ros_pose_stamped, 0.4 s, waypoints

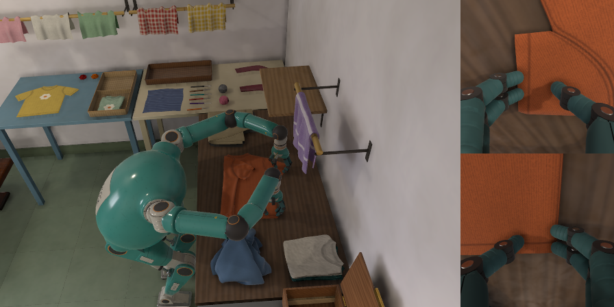R 566 -114 798, 2 0 -100, 100 1 2, 31, tips 0 -25 145, 12 24 146, -12 24 146. L 643 171 798, 5 2 -100, -84 54 -3, 32, tips 0 25 145, 12 -24 146, -12 -24 147. Base. Camera 397 -1225 2170, 0 74 -67, 100 -4 -5
right_pose: {position: {x: 0.5665, y: -0.1142, z: 0.7976}, orientation: {x: 0.703, y: 0.712, z: 0.005, w: 0.007}}
right_gripper: {position: 0.0312}
right_thumb: {thumb_x: 0.0000, thumb_y: -0.0245, thumb_z: 0.1450}
right_index: {index_x: 0.0115, index_y: 0.0236, index_z: 0.1462}
right_middle: {middle_x: -0.0115, middle_y: 0.0241, middle_z: 0.1461}
left_pose: {position: {x: 0.6430, y: 0.1708, z: 0.7980}, orientation: {x: -0.479, y: 0.877, z: -0.001, w: 0.027}}
left_gripper: {position: 0.0320}
left_thumb: {thumb_x: 0.0000, thumb_y: 0.0251, thumb_z: 0.1454}
left_index: {index_x: 0.0115, index_y: -0.0241, index_z: 0.1465}
left_middle: {middle_x: -0.0115, middle_y: -0.0239, middle_z: 0.1467}
base: {forward: 0.0000, left: 0.0000, turn_left: 0.000}

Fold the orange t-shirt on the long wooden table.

right_pose: {position: {x: 0.5620, y: -0.1144, z: 0.7950}, orientation: {x: 0.703, y: 0.711, z: 0.005, w: 0.008}}
right_gripper: {position: 0.0176}
right_thumb: {thumb_x: 0.0000, thumb_y: -0.0177, thumb_z: 0.1454}
right_index: {index_x: 0.0115, index_y: 0.0153, index_z: 0.1468}
right_middle: {middle_x: -0.0115, middle_y: 0.0158, middle_z: 0.1470}
left_pose: {position: {x: 0.6388, y: 0.1739, z: 0.7951}, orientation: {x: -0.479, y: 0.878, z: 0.001, w: 0.026}}
left_gripper: {position: 0.0177}
left_thumb: {thumb_x: 0.0000, thumb_y: 0.0169, thumb_z: 0.1454}
left_index: {index_x: 0.0115, index_y: -0.0173, index_z: 0.1463}
left_middle: {middle_x: -0.0115, middle_y: -0.0159, middle_z: 0.1467}
